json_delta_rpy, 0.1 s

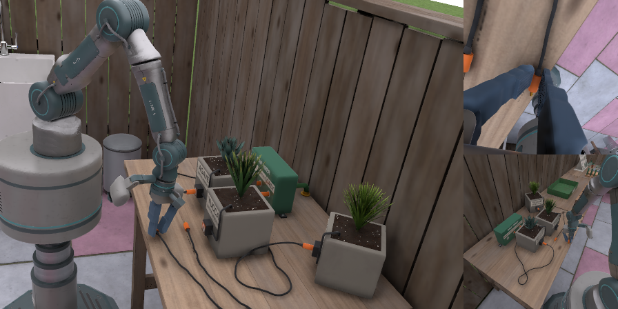R 189 -428 848, -14 1 -99, -99 1 14, 13. Base. Camera -322 -1451 1646, 54 73 -42, 83 -54 12

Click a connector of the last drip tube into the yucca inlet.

{"arm": {"position": {"x": 3.7, "y": -3.0, "z": 7.7}, "rotation": {"roll": -0.5, "pitch": -2.5, "yaw": -4.8}, "grip": 0.00}}
